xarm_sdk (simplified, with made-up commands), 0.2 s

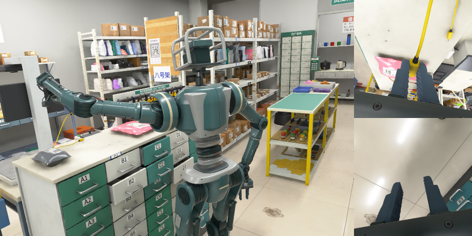R 93 -379 584, -1 -1 -100, 44 90 -1, 34. L 456 502 1254, 16 -51 -84, 96 28 1, 13. Base. Camera -951 791 1515, 81 -54 -24, -56 -82 -6
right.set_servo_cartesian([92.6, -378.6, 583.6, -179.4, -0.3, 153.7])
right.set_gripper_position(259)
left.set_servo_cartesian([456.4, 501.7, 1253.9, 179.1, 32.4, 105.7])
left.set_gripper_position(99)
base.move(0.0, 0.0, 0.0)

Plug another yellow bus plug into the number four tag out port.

left.set_servo_cartesian([452.5, 492.8, 1314.0, 179.6, 39.3, 114.5])
left.set_gripper_position(0)
base.move(0.0, -0.1, 0.0)
